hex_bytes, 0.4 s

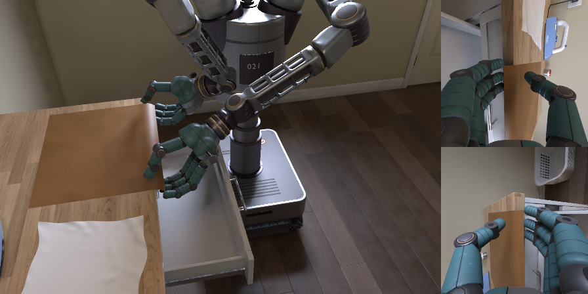R -291 910 1387, -85 47 23, 49 87 8, 47, tips 0 -39 232, 37 36 235, 0 37 235, -37 37 234. L -215 911 957, -76 48 -45, -49 -86 -9, 51, tips 0 42 232, 37 -38 234, 0 -38 234, -37 -38 234. Camera 1831, -1 63 78, 100 2 0

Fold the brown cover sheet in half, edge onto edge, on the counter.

8047DE7DA8007FF7FFD078008147FF8007EB7FF8007EA7FF8007F780380B8167DB8008017FFD238007A37FF8008527FF8008527FF8007F07FA
